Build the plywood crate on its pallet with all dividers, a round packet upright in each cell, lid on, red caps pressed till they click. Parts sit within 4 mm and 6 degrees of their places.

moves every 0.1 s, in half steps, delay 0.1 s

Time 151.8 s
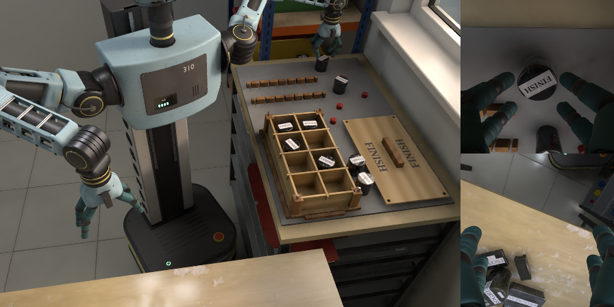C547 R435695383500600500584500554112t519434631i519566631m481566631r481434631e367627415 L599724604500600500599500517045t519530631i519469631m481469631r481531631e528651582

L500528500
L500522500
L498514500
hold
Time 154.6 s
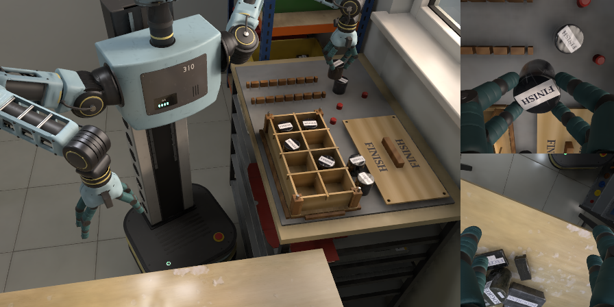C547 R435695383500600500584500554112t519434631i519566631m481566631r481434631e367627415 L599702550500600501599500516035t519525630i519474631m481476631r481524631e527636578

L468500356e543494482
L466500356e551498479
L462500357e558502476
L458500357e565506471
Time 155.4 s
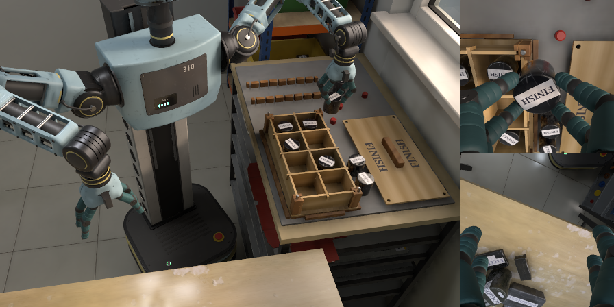C547 R435695383500600500584500554112t519434631i519566631m481566631r481434631e367627415 L586702503500600501599499516035t519525630i519474631m481476631r481524631e546636569

L441506374
L445516389
L457538419
L473562450
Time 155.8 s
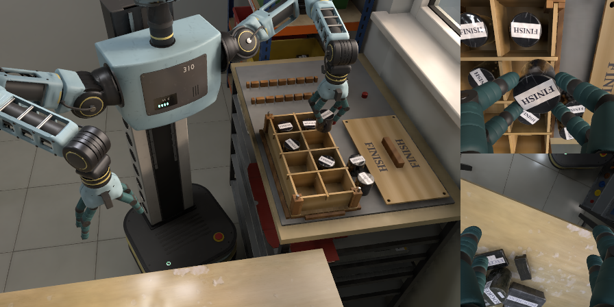C547 R435695383500600500584500554112t519434631i519566631m481566631r481434631e367627415 L577704483500600501599499516035t519525630i519474631m481476631r481524631e561644559

L485580476
L493588493
L496580499
L498566502
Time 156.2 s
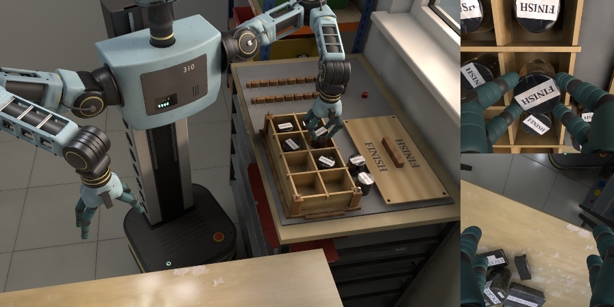C547 R435695383500600500584500554112t519434631i519566631m481566631r481434631e367627415 L575717479500600500599500516035t519525630i519474631m481476631r481524631e567651554

L498546502
L498530502
hold
L498506500
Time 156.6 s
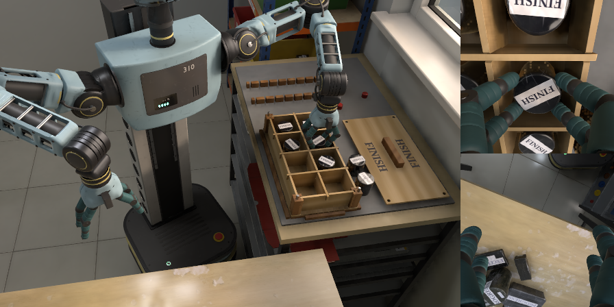C547 R435695383500600500584500554112t519434631i519566631m481566631r481434631e367627415 L575725479500600500599500516035t519525630i519474631m481476631r481524631e568653553

hold
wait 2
Lt500496499i500509498m500507498r500493498
L498502502t500500501i500499500m500499500r500499500
Lt500502500i500498500m500498500r500502500
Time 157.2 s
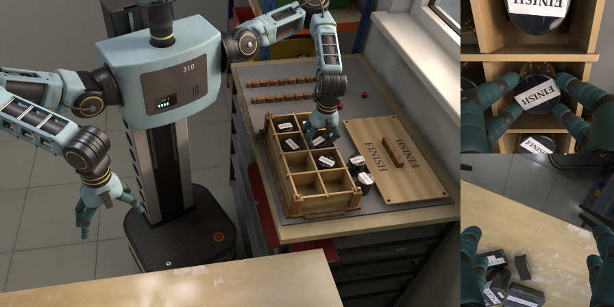C547 R435695383500600500584500554112t519434631i519566631m481566631r481434631e367627415 L575726478500600500599500516035t519525630i519474631m481476631r481524631e568653553

L498500502t500504500i500495500m500496500r500504500
Lr500503500
L500498502
L500498502t500503500m500497500
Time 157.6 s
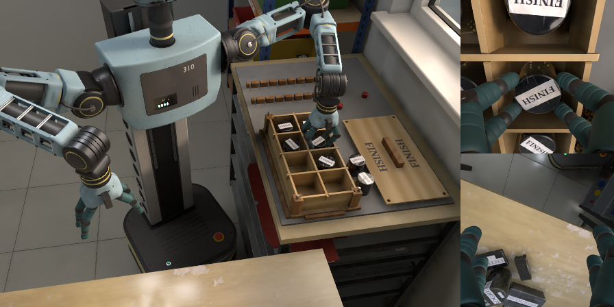C547 R435695383500600500584500554112t519434631i519566631m481566631r481434631e367627415 L575725478500600500599500516038t519527630i519474631m481474631r481527631e568653553

L500494502t500503500i500495500
L500482502i500495500m500497500r500502500
L500466502t500504500i500495500m500498500
L503444510m500499500r500501500
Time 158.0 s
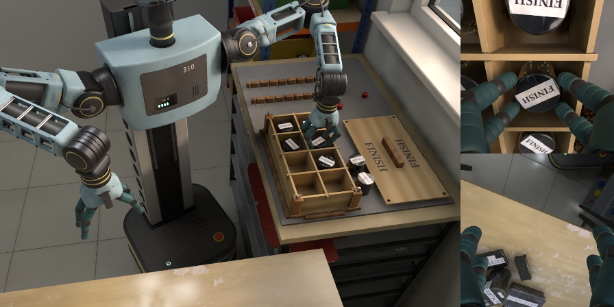C547 R435695383500600500584500554112t519434631i519566631m481566631r481434631e367627415 L575724478500600500599500516044t519530630i519470631m481471631r481528631e568652553

L507430523t500500501i500500501m500499500r500501500
L517440551r500501500
L529460579
L540480605t499500500i500501500r500501500
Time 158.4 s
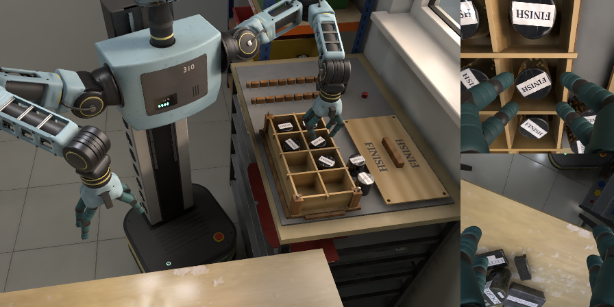C547 R435695383500600500584500554112t519434631i519566631m481566631r481434631e367627415 L577714483500600500599500516046t519531631i519468631m481471631r481529631e561643559

L546492618t499500500e416442553
L549496624e421458545
L549498626e425470542
L551498628m500499500e435478533
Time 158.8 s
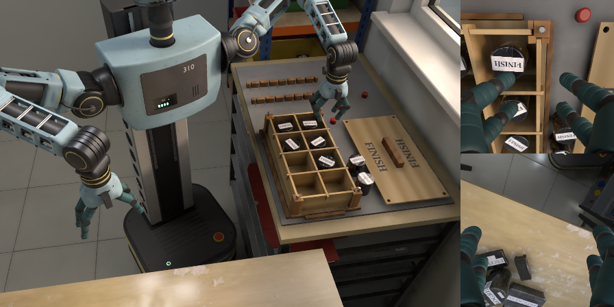C547 R435695383500600500584500554112t519434631i519566631m481566631r481434631e367627415 L583713500500600499599500516045t519531631i519469631m481470631r481530631e550635565

L549500628e441486528
L549500628e452494524
L549500628e461500521
L549500628
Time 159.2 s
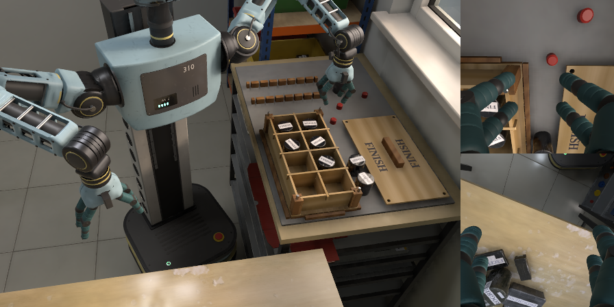C547 R435695383500600500584500554112t519434631i519566631m481566631r481434631e367627415 L592713520500600499599500516045t518531631i519469631m481470631r481530631e540632571

L551500628
L551500628
L551500628
L549500626
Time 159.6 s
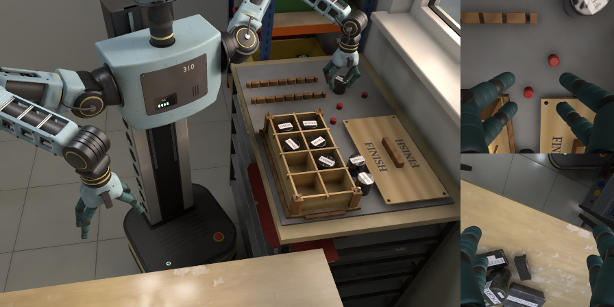C547 R435695383500600500584500554112t519434631i519566631m481566631r481434631e367627415 L601713541500600498599501516045t518531631i519469631m481470631r481530631e535633574

L547504622
L538522600
L530542577e524532503
L518554545e522530503
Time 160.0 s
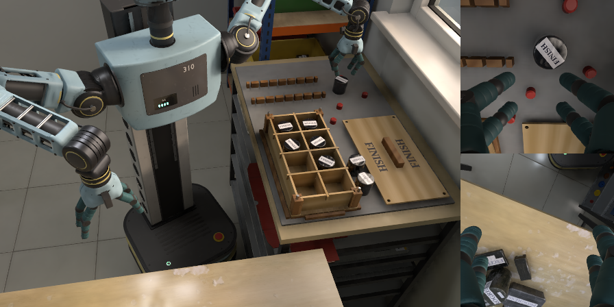C547 R435695383500600500584500554112t519434631i519566631m481566631r481434631e367627415 L609714561500600498599501516045t518531631i519469631m481470631r481530631e537637575

L509552521
L503536507
hold
hold
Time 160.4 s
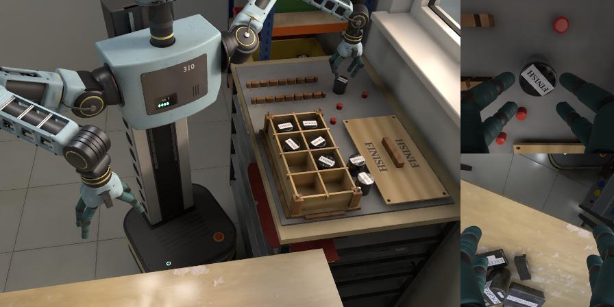C547 R435695383500600500584500554112t519434631i519566631m481566631r481434631e367627415 L611722567500600499599500516045t518531631i519469631m481470631r481530631e540641575

hold
hold
L498506500
L498516500
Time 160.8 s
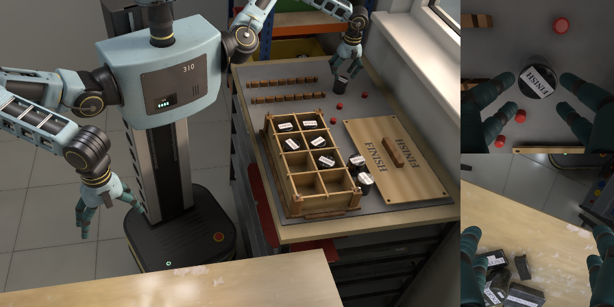C547 R435695383500600500584500554112t519434631i519566631m481566631r481434631e367627415 L611723567500600500599500516045t518531631i519469631m481470631r481530631e540641575

L498524500
L498530500
L500528500
L498524500
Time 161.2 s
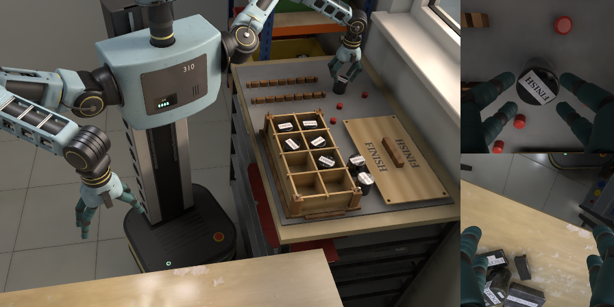C547 R435695383500600500584500554112t519434631i519566631m481566631r481434631e367627415 L611727567500600500599500516045t518531631i519469631m481470631r481530631e541642575

L498514500
hold
hold
hold
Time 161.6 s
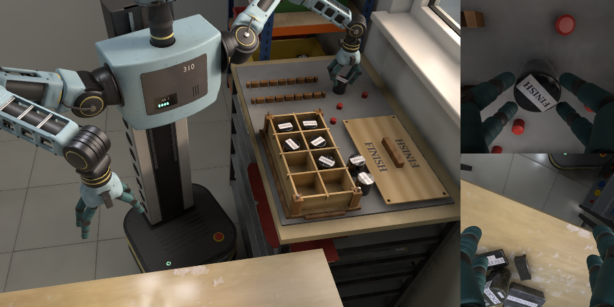C547 R435695383500600500584500554112t519434631i519566631m481566631r481434631e367627415 L611729567500600500599500516045t518531631i519469631m481470631r481530631e542643575

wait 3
L498498502
hold
hold
L498500502t500495500i500505500m500504500r500495500
hold
L498500500t500495500i500505500m500504500
Lt501500500i500505500m500504500r500496500
L498496500t500501500i500501500m500501500r500496500
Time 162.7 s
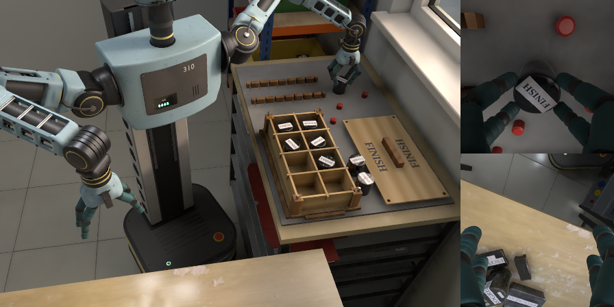C547 R435695383500600500584500554112t519434631i519566631m481566631r481434631e367627415 L611730567500600500599500516038t518527631i519473631m481473631r481526631e542643575

L498494500t500497499i500505498m500504499r500496499
L498480500t500492498i500511497m500510498r500490497
L498460500t500491498i500513497m500511498r500488497
L496430497i500512497m500511498
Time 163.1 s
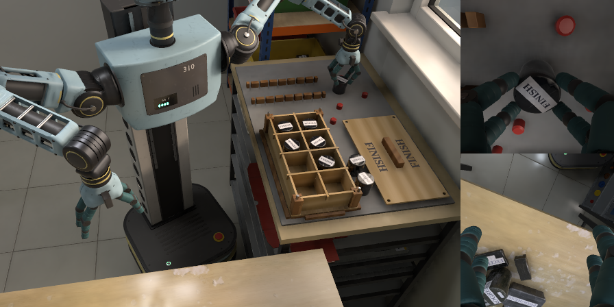C547 R435695383500600500584500554112t519434631i519566631m481566631r481434631e367627415 L611729567500600500599500516036t519526631i519474631m481474631r481525631e542642575

L493406491e473474502
L482394469i500514497m500512497r500488497e465466501
L470394443t500491498i500515496m500514496r500486496e464462499
L458412413t500490497i500517495m500515495r500484495e464460497
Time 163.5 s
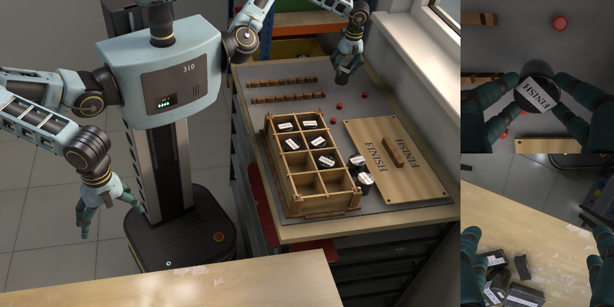C547 R435695383500600500584500554112t519434631i519566631m481566631r481434631e367627415 L610713564500600500599500516034t519525630i519475631m481475631r481524631e536636575

L448434394e471464494
L440462380e479470493
L437482372e489480492
L436494370e502502500
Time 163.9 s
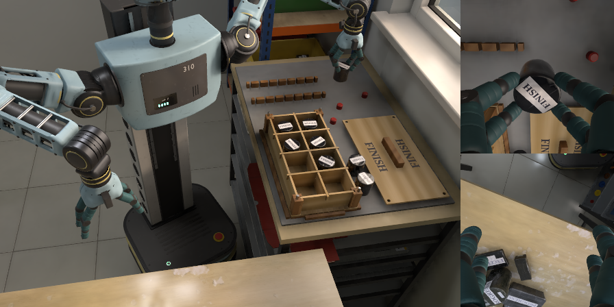C547 R435695383500600500584500554112t519434631i519566631m481566631r481434631e367627415 L603703550501600500599499516034t519525630i519475631m481475630r481524631e532632574

L436500370e514512500
L436500370e525510495
L436500370e536504485
L436500370e546502478
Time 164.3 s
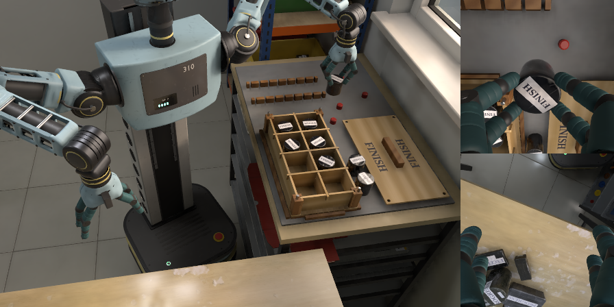C547 R435695383500600500584500554112t519434631i519566631m481566631r481434631e367627415 L593702528501600501599499516034t519525630i519475631m481475630r481524631e533632574

L434500369e557504472
L436500370e570510465
L436500370498500502500e583518457
L436502370
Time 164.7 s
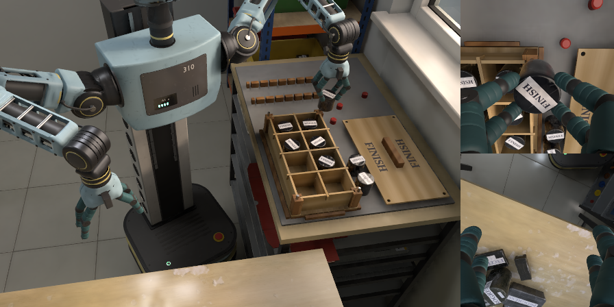C547 R435695383500600500584500554112t519434631i519566631m481566631r481434631e367627415 L582702507501600501599499516034t519525630i519475631m481475630r481524631e542632569

L436502370
L438502378
L443500387498500502500e604586420
L450500400e590586418
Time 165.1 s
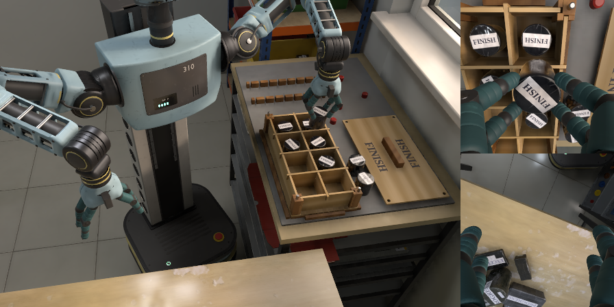C547 R435695383500600500584500554112t519434631i519566631m481566631r481434631e367627415 L572703486501600502599499516034t519525630i519475631m481475630r481524631e558638559

L459498417496498501500e557534423
L466500428e526472431
L467498435e508434430
L463502430
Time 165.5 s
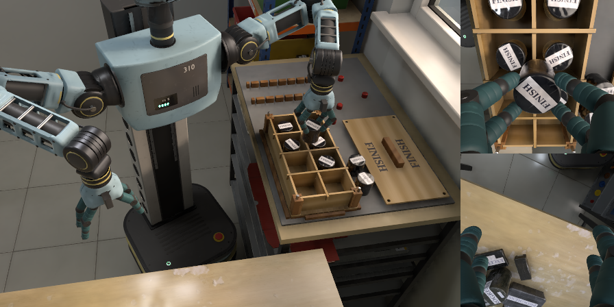C547 R435695383500600500584500554112t519434631i519566631m481566631r481434631e367627415 L565703471501600501599499516034t519525630i519475631m481475630r481524631e569644546

L459510421
L461526420
L468552439
L481572465
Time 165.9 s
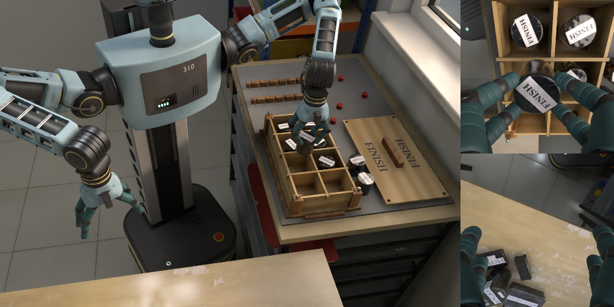C547 R435695383500600500584500554112t519434631i519566631m481566631r481434631e367627415 L559704459501600501599499516034t519525630i519475631m481475630r481524631e569631532

L490586486
L496586497
L498576502
L500560502
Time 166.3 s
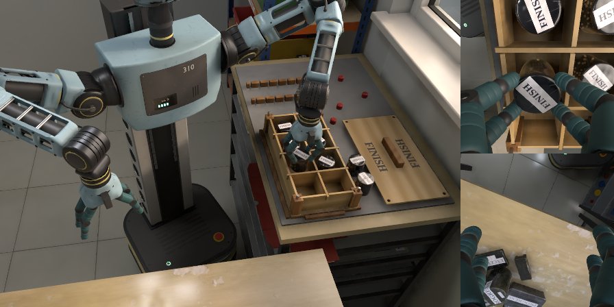C547 R435695383500600500584500554112t519434631i519566631m481566631r481434631e367627416 L557719454500600501599500516034t519525630i519475631m481475630r481524631e570630520

L500542502
L500526502
hold
Lt499492498i501514496m501513496r501486496
